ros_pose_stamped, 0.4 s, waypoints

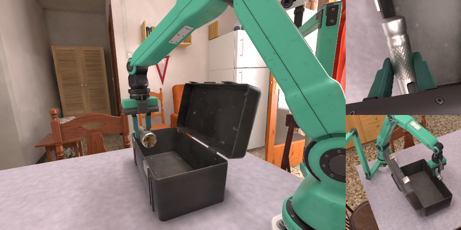R 465 -134 920, 0 0 -100, -70 -72 0, 29. Camera 134 340 1097, 40 -89 -20, -91 -40 -4
pose: {position: {x: 0.4645, y: -0.1344, z: 0.9199}, orientation: {x: 0.926, y: -0.377, z: -0.001, w: 0.000}}
gripper: {position: 0.0290}

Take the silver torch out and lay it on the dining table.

pose: {position: {x: 0.5442, y: -0.0528, z: 0.8856}, orientation: {x: 0.925, y: -0.379, z: 0.000, w: 0.000}}
gripper: {position: 0.0000}
